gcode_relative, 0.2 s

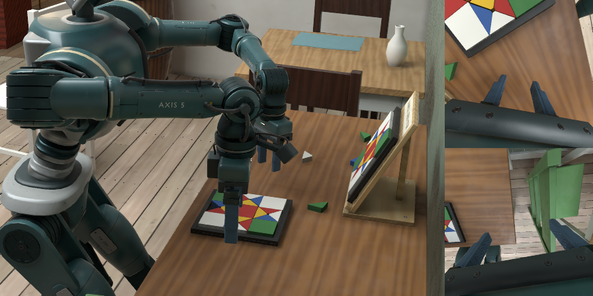R 386 -429 220, 0 0 -100, 0 -100 0, 110. L 434 120 66, 0 0 -100, -62 78 0, 47. Base. Camera 449 -1470 818, -7 91 -41, 100 9 2

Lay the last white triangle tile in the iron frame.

T2 G91 G1 X25.6 Y44.1 Z0.1 A-0.1 B0.1 C11.6 S46.8
